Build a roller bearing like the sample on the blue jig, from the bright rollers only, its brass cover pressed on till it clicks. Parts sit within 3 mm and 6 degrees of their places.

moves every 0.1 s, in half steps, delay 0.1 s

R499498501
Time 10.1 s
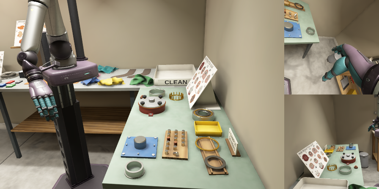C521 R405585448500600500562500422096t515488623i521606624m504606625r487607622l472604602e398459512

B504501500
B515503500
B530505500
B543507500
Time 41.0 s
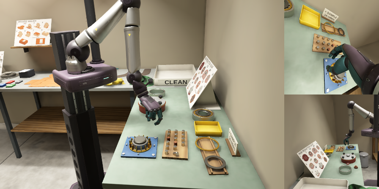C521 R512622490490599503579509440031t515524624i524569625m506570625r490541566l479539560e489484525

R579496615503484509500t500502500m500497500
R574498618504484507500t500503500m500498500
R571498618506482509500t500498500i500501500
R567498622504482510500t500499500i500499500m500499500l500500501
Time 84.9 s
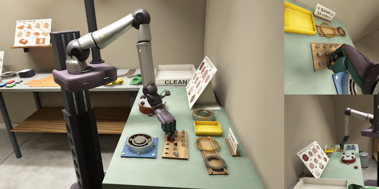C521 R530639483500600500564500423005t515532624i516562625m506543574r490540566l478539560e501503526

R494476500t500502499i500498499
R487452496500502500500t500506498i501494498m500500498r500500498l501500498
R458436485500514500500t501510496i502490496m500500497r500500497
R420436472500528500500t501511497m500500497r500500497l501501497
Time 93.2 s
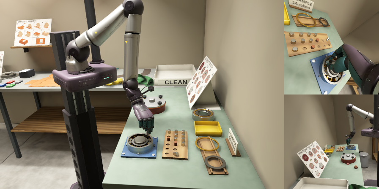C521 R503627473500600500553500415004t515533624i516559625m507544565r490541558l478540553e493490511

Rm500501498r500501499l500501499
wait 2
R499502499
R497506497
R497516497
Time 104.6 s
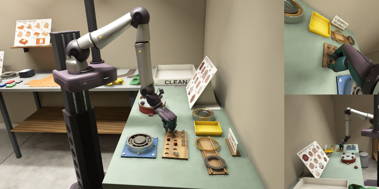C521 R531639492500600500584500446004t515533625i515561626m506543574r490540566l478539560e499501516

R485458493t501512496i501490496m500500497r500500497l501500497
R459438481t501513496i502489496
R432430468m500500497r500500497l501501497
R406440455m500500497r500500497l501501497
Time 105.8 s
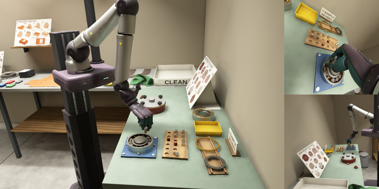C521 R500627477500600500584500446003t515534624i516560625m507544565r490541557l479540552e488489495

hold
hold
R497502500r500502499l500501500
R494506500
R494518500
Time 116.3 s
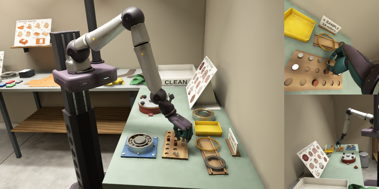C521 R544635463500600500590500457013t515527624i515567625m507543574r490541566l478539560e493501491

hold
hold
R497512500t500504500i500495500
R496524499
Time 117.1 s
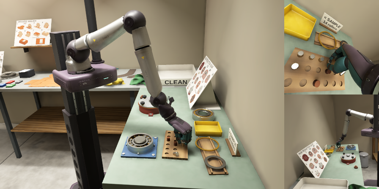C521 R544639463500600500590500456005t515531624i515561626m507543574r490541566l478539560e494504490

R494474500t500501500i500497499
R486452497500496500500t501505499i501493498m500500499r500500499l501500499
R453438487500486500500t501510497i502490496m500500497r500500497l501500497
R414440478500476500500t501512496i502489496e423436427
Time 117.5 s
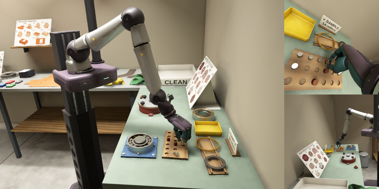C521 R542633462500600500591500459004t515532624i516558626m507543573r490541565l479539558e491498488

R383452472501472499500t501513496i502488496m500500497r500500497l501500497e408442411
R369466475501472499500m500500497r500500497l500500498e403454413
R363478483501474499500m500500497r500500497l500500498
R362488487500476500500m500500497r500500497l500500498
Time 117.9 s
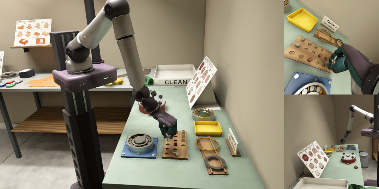C521 R524627458500600499596500472003t515533624i516558626m507543570r490540561l479540555e479491477

R362494490500480500500
R367500493501482501500m500500497r500501497l500501498
R391506495503486500500
R418510496503490500500m500500497l500501498
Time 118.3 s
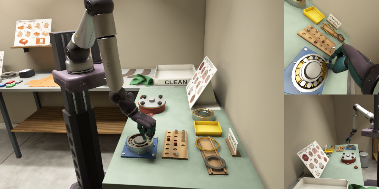C521 R500626456500600499599500484003t515533624i516558626m507543566r490541558l479540553e465487466

R451512498500494500500r499501498
R475510500
R490506501m500501498r499501499l500501499
hold
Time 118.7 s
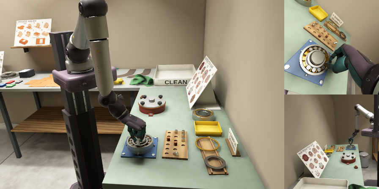C521 R492628455500600500599500488003t515533624i516558626m507544564r490542556l478541551e460489461

hold
hold
R499502499
R497506497
R497518497
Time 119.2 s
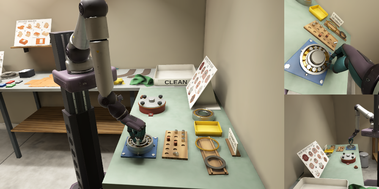C521 R492628455500600500599500488004t515533624i516558626m507545563r490542556l478542551e460489461

R496526499
R497526500
R497520503
R497512503
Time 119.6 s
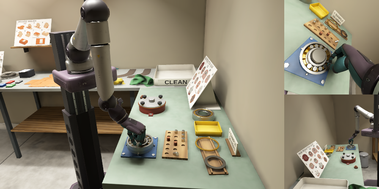C521 R492632454500600500599500488004t515533624i516558626m507545563r490542556l478542551e461493459

Rt502511497m500501500r500501500
hold
hold
Rt502505499i501494498
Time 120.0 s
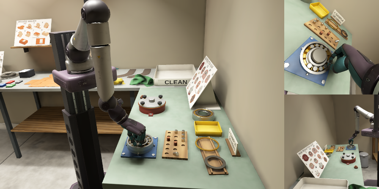C521 R492633455500600499599500488004t515533624i516559626m507545563r490543556l478542551e462494459

Rt499500500i500499500m500499500r500499500
Rt500498500i500502500
Rt500495500i500503500
Rt500492500i499507499m500500502r500499502l500499501
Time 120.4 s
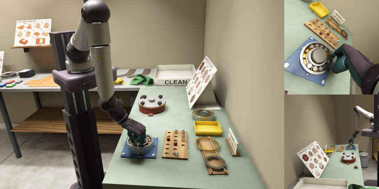C521 R492633455500600499599500488005t514533623i516561626m507545563r490542556l478542551e462494459

Rt501491501i499507499m500497504l501497503
Rt501489502i499504500m500499507r500499506l501498505
Rt501489502i499502500m499500506r500499504
R499492501t501488502i499502500m499501506l500500502
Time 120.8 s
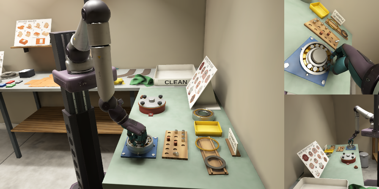C521 R492633455500600499599500488009t514530623i516566625m507543568r490541561l479539555e462494459

R504474507t501488502m500501505r500500502l500500502
R524456521t501494501r500500505l500500504
R553446543t500508499i500495499m500500501r500500503l501500503
R580456562t500507500i500499500m500500501r500500502
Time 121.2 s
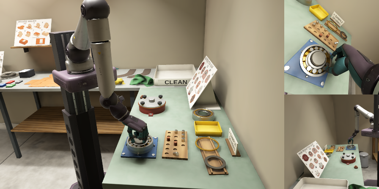C521 R494628457500600500599500488021t515519625i515568625m507544574r490540565l478539558e461490461

R597474573t500506499i501498500m499500500
R602492579t500502500i500501501r500500501
R604504577t500503499i500497499r500501500e580510570
R602514579t499499500i499500500r500500501e581518574
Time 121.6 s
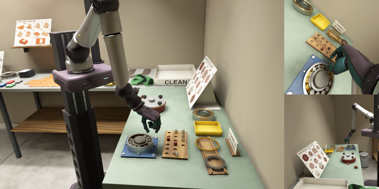C521 R511624469500600500599500488013t516527624i515566625m506544574r490540566l479539559e470486472

R601522577t500499500m500500501e580528573
R598530575t500499501e574536573
R594534570i500501500e570542569
R579536560e560544561
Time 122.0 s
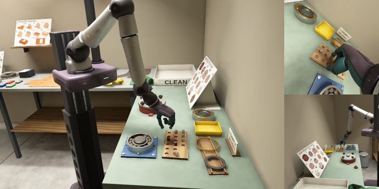C521 R529629482500600500599500488013t515527624i515566625m506543574r490540567l479539559e483490485

R559532546e545538546
R534526529e531532531
R517518514e518522516
R506510506e510514507
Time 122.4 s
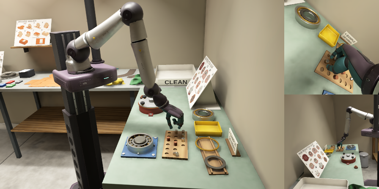C521 R539634490499600500599500488013t515527625i515567625m506543575r490540567l479539559e492496494

Re504508501
hold
R497500500
hold
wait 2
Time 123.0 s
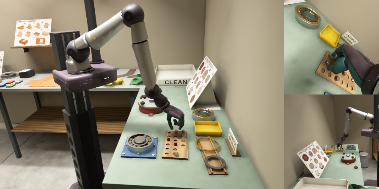C521 R540636490500600500599500488013t515527625i515567625m506543575r490540567l479539559e493498494

R499512499t500506500i500496500
R499524499
R499524499t500506500i500496500
Rt500505500i500495500
Rt499505500
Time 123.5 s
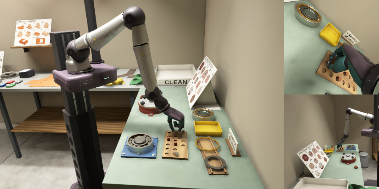C521 R540639490500600500599500488006t515532625i515564625m506543575r490540567l479539559e494501494

R497494500t499501500
R494476497t500505498i500496499m500500499r500500499
R486456494t501510496i501492497m500500497r500500497l500500498
R462436481t502513496i502489496
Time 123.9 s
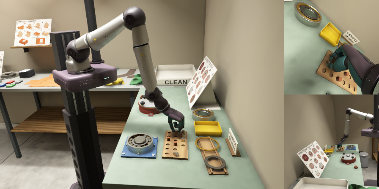C521 R540638490500600500599500488004t515534625i515562626m506543574r490540566l479539559e494501494

R434428467m500500497r500500497l501500497
R404440459i502489497m500500497r500500497
R387460462m500500497r500500497l501501498e444454454
R376480470m500500497r500500497l500500498e452472454
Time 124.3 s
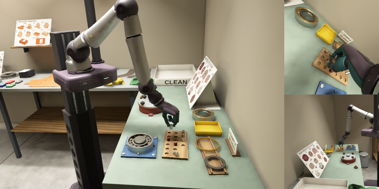C521 R531627485500600499599500488002t515535624i516561625m506544571r490540563l479539556e486489489

R373490476e459484456
R374500480m500500497r500500497l500500498e465496453
R380506483e471508453
R403512489m500500497r500501498l500501498e481516457
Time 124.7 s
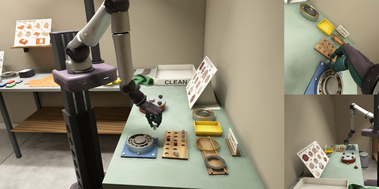C521 R509625480500600499599500488002t515535624i516561626m506544567r490540559l479539554e478486482

R429514494e488518467
R459512495m500500497r500501499l500501499e496518479
R477510497e499514487
R490506498m500501498r499501499l500501499e501510493
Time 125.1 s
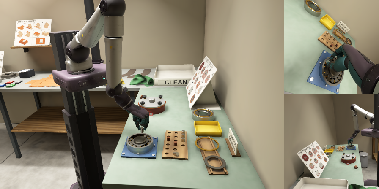C521 R496627478500600499599500488002t515535624i516561626m506544564r490541558l479541552e475488475

Re501506499
hold
Rr500501499
hold
hold
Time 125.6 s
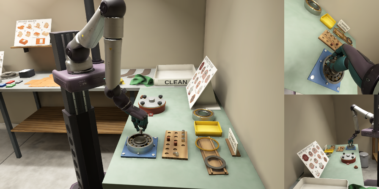C521 R495628478500600500599500488003t515535624i516561626m506545562r490542556l478542551e476489475

R499502499
R499506496
R499518496
R499526499
R497528500
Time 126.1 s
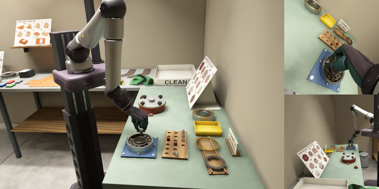C521 R495629477500600499599500488003t515535624i516561626m506545562r490542556l478542551e476491474

R497522500
hold
hold
hold
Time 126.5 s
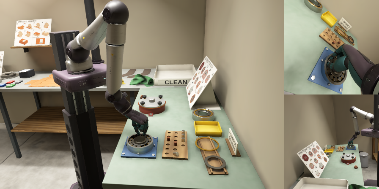C521 R495634477500600500599500488003t516535624i516561626m506545562r490542556l478542551e478495472

hold
hold
hold
hold
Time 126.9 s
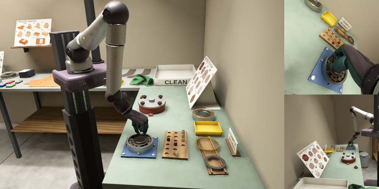C521 R495634477500600500599500488003t516535624i516561626m506545562r490542556l478542551e478495472

hold
hold
hold
hold
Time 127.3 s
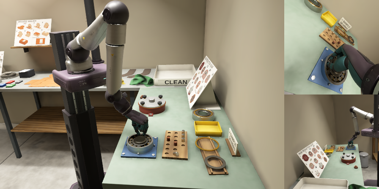C521 R495634477500600500599500488003t516535624i516561626m506545562r490542556l478542551e478495472

hold
hold
Rt501508497i501491497r500501500
Rt500503499i500497499r500501500
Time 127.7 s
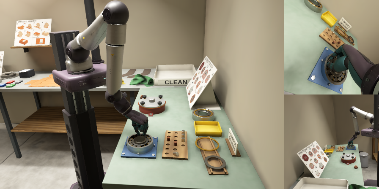C521 R495634477500600500599500488003t516535624i516561626m506545562r490542556l478542551e478495472

Rt500499500i500501500r500499500
Rt500497500i500503500r500499500
Rt500495500i500505500
Rt500492500i500507500m500499505r500499504l500499504
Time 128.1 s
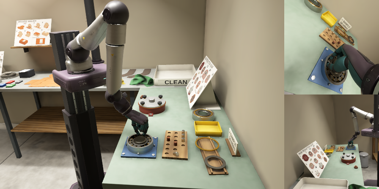C521 R495634477500600500599500488007t516532624i516563625m506545562r490542556l478542551e478495472

Rt500495500i500505500m500499504l500499503
Ri499502500m500498508r500499507l501498506
R499496501i499501500m500499507l500500503
R504478501r500500504l500500503
